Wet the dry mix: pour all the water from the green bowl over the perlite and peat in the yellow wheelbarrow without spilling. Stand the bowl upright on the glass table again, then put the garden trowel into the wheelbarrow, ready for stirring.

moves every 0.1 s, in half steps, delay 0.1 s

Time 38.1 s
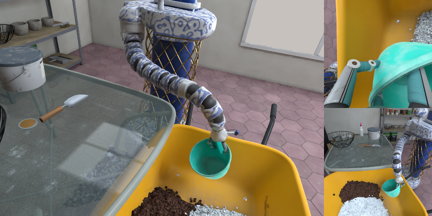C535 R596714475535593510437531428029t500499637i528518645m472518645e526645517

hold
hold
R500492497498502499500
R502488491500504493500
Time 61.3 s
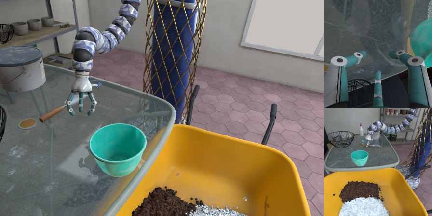C535 R417654458498592461535464414061t500461647i533519646m466519647e420608548

R390538569516454512500
R394534570518454509500
R400526569521454509500
R402520569522454507500
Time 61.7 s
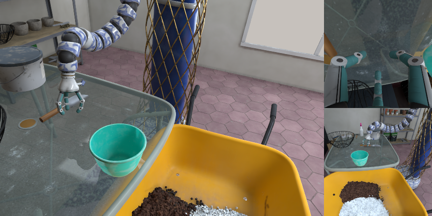C535 R400661469501595469558474423061t500461647i533519646m466519647e408609554

R406514567522456507500
R411512568524456505500e446464504
R419510564525460504500e456454499
R428504555522464504500
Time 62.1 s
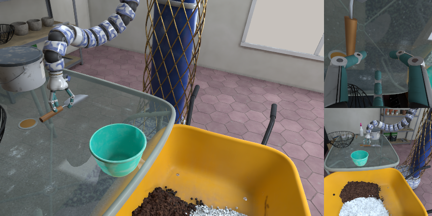C535 R385664480504598481576485437061t500461647i533519646m466519647e398605557

R440500545518472503500
R455500536513478502500
R471500525510486503500
R486500515506492502500
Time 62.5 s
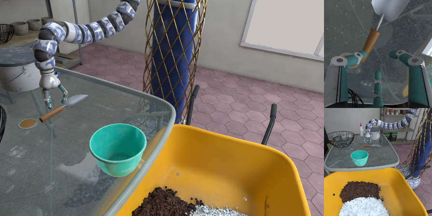C535 R376664488505599491585491448061t500461647i533519646m466519647e393600556

hold
Re508482493
hold
hold
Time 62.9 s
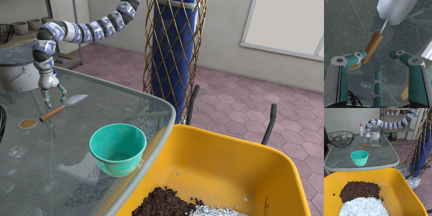C535 R375665489505600493586493450061t500461647i533519646m466519647e393599556

hold
R503498500
hold
R499506502
